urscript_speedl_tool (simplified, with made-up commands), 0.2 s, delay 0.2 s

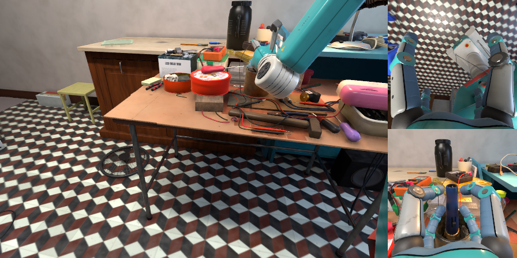R 211 108 634, 14 -10 99, 71 70 -3, 40, tips 0 -26 123, 26 0 122, 0 27 122, -27 0 122. L -175 -169 199, 0 100 0, 73 0 68, 126, tips 0 73 123, 73 0 123, 0 -73 123, -73 0 123. Camera 252, 0 52 85, 100 0 0

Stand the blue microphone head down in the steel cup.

right: speedl(in_tool([0.060, -0.058, -0.107, 0.00, 0.00, 0.00]), a=5)
right: rq_move(102)
right: set_thumb([0.000, 0.005, -0.003])
right: set_index([0.000, 0.000, 0.000])
right: set_middle([0.000, -0.005, 0.001])
right: set_ring([0.005, 0.000, 0.001])
left: speedl(in_tool([0.000, 0.000, 0.000, 0.00, 0.00, 0.00]), a=5)
left: rq_move(0)
left: set_thumb([0.000, 0.000, 0.000])
left: set_index([0.000, 0.000, 0.000])
left: set_middle([0.000, 0.000, 0.000])
left: set_ring([0.000, 0.000, 0.000])
